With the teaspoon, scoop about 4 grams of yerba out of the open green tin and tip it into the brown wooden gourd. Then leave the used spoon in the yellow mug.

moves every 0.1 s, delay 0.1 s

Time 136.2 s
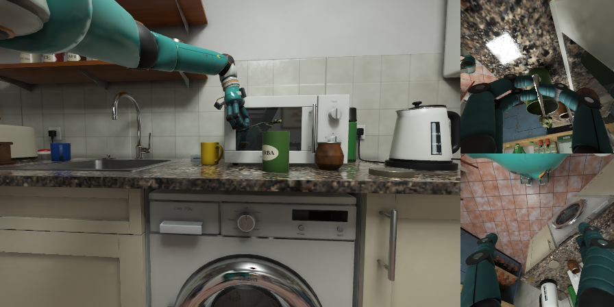C502 R534423263500600500435500576126t500425646i512574647m488574647e567401207 L510487395528596491553492585004t500511629i512486630m488493630e446446344

hold
hold
hold
hold
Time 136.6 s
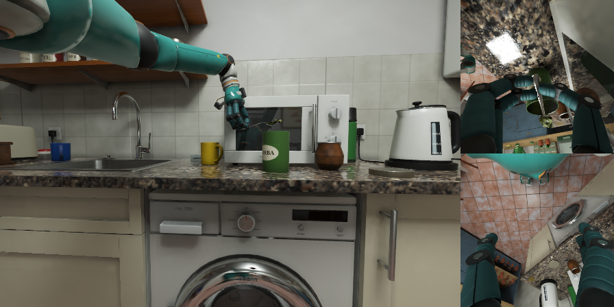C502 R534423263500600500435500576126t500425646i512574647m488574647e567401207 L510487395528596491553492585004t500511629i512486630m488493630e447446344

hold
L510499497500496500500
L521496493500492499500e507495500
L530494490500490499500e511493499
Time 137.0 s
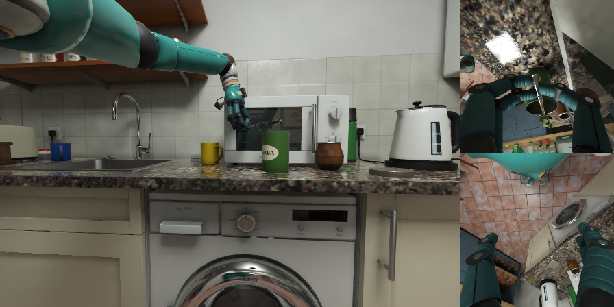C502 R534423263500600500435500576126t500425646i512574647m488574647e567401207 L512487394528596492551492586004t500511629i512486630m488493630e447446344

L534493489500488498500e513492499
L537493489500487498500e516493499
L537494489499486499500
L537496488499486500500
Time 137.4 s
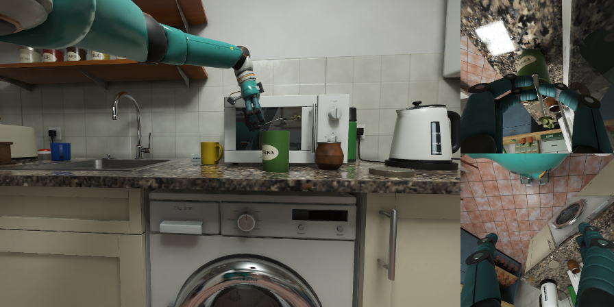C502 R534423263500600500435500576126t500425646i512574647m488574647e567401207 L527484390531595497534492593004t500511629i512486630m488493630e453443343

L537498488500487500500
L538500488499486499500
L537503488499485499500
L534509489499484500500
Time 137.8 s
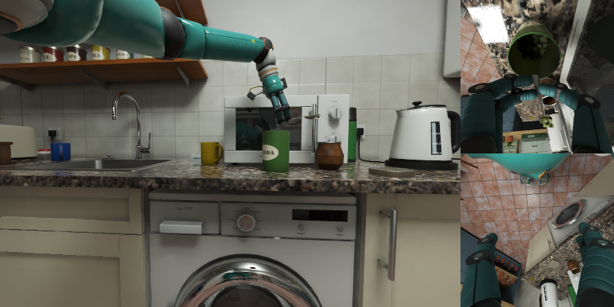C502 R534423263500600500435500576126t500425646i512574647m488574647e567401207 L541483385531595502517492598004t500511629i512486630m488493630e463441343

L531513490498483501500
L524515493499483503500
L518514496502485506500
L511511498505488508500
